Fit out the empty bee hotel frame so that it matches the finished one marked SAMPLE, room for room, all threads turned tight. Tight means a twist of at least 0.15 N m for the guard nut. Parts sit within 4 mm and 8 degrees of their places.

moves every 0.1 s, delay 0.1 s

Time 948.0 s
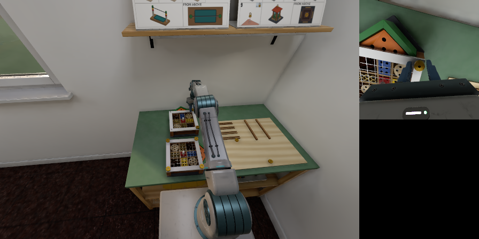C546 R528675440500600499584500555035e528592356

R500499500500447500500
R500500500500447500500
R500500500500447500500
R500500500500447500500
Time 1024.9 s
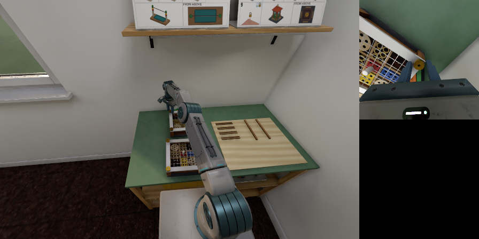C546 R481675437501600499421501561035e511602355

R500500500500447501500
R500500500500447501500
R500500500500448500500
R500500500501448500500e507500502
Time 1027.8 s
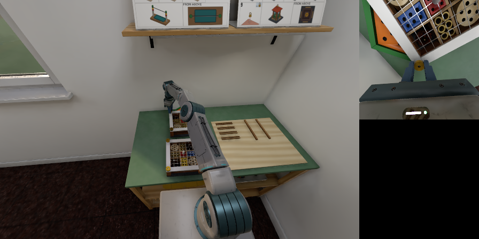C546 R482675436501600499446499416023e513602356

R500500501500552500500
R500501502500552500500
R500501502500552500500
R500501502501553500500
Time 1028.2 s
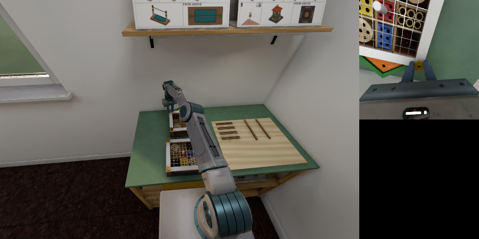C546 R481675436501600498405500467023e513603356

R500501502501553500500
R501501502500552499500
R501501502500552499500
R501501502500552499500
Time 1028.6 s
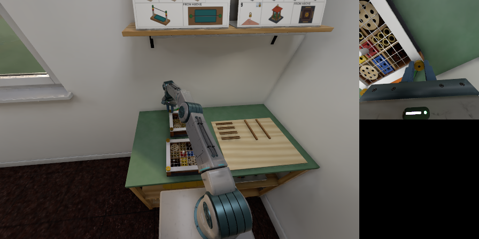C546 R481675436500600498414501552023e511602356

R501501502501552499500
R501501502501552499500
R502501501500552499500
R502501501500552499500
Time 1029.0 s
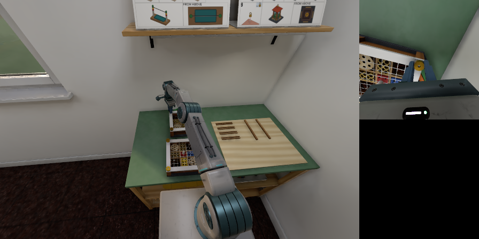C546 R481675436500600499465501594023e510601355

R502501501500547499500
R502501501500539499500
R502501500500529499500
R502501500500521499500
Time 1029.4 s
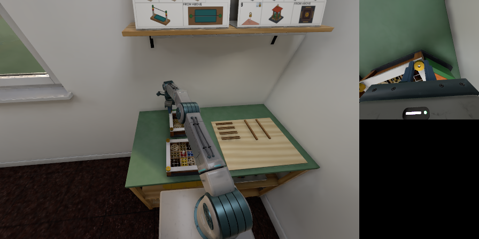C546 R481675437500600499528501596023e509601355

R502501500500513499500
hold
hold
R502501500500512500500e503501502
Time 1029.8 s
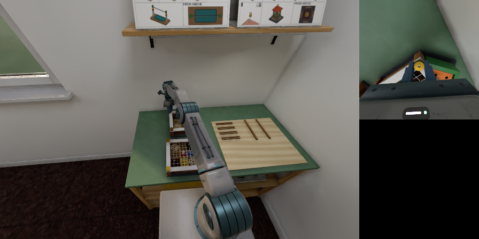C546 R481675437500600499542500591023e508601354

R502501500500522500500
R502501500500517499500
R502501500499507499500
hold
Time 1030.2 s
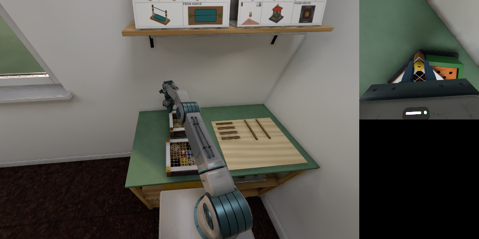C546 R481675437501600499560500580023e509600355

R502501500500501500500
hold
hold
R502501500500501500526
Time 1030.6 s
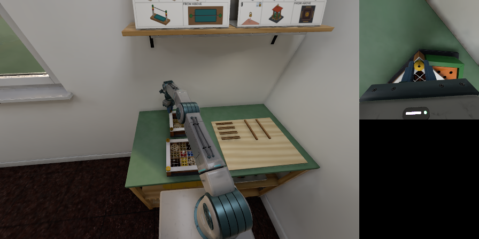C546 R481675437500600499560500580023e509601355

hold
hold
hold
R499499500500499500500
R500497500500493500500
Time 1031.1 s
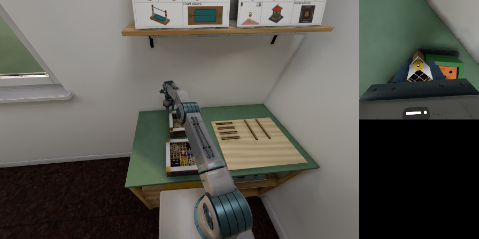C546 R482675437500600499561500579049e509601355

R500495500500486500500
R500492499500478500500
R500489499500470500500
R501486498500464500500
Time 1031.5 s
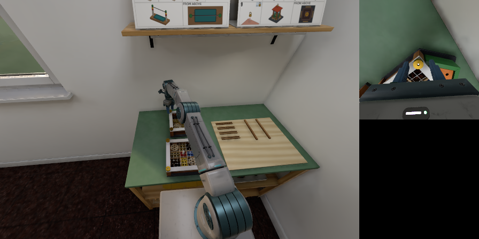C546 R481673437501600499544500590049e509600354

R502482496500460500500
R503477489500459500500
R505472483500459500500
R506470479500458500500e521455489
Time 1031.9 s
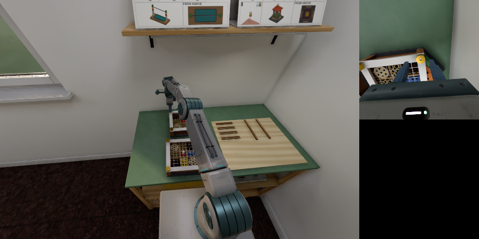C546 R482666434501600499489501599049e512591353

R507470479500459500500e522459488
R506471480500460500500
R505473481499463500500
R505478484499468500500
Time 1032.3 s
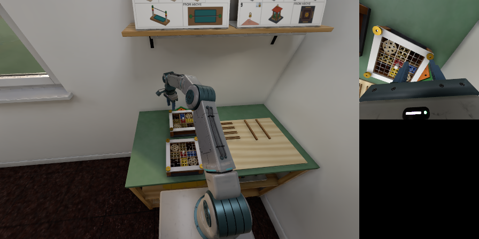C546 R485652425501600500429501570049e521571346

R505482488499474500500
R503487491500481500500
R501491494500488500500
R501495497499494500500
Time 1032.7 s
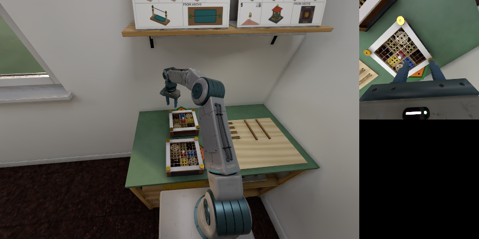C546 R486645420501600500409501541049e525565343

R501498499
R501500500500500500500
hold
R500500500
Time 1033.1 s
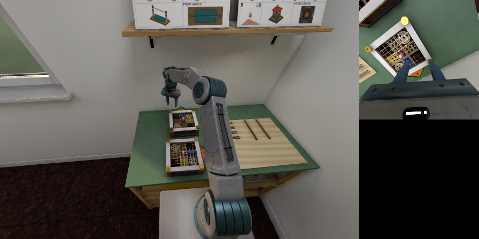C546 R487644419501600499407501538049e525565343

hold
hold
hold
hold
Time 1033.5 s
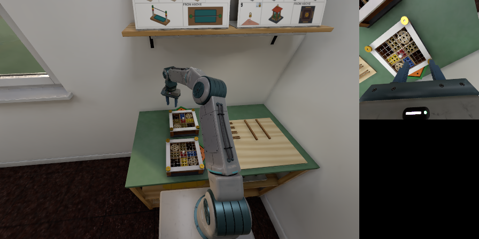C546 R487644419501600499408501538049e525565343

hold
hold
hold
hold
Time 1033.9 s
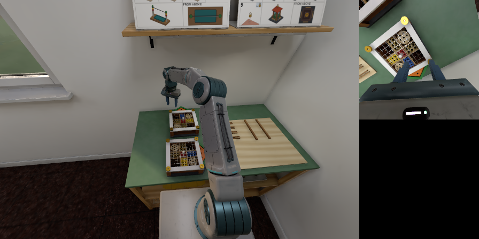C546 R487644419501600499408501538049e525565343

done
